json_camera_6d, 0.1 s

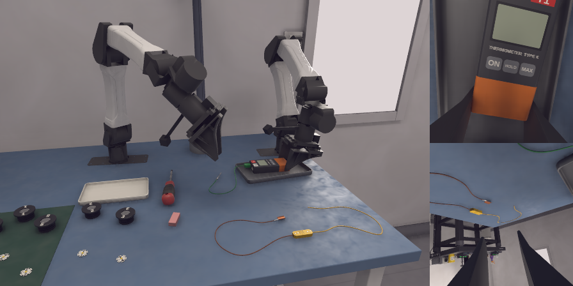R 2 27 742, 71 70 9, 24 -35 91, 36. L 223 68 965, -16 93 32, -16 -35 92, 56. Camera 1257, 0 -93 -37
{"right": {"position": [0.002, 0.027, 0.742], "rotation": [-0.665, 0.621, 0.414, 0.236, -0.352, 0.906], "gripper": 0.036}, "left": {"position": [0.223, 0.068, 0.965], "rotation": [-0.973, -0.099, -0.206, -0.160, -0.346, 0.925], "gripper": 0.056}}

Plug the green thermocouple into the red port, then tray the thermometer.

{"right": {"position": [0.002, 0.027, 0.742], "rotation": [-0.664, 0.622, 0.414, 0.236, -0.351, 0.906], "gripper": 0.036}, "left": {"position": [0.223, 0.068, 0.965], "rotation": [-0.973, -0.100, -0.209, -0.163, -0.347, 0.924], "gripper": 0.046}}
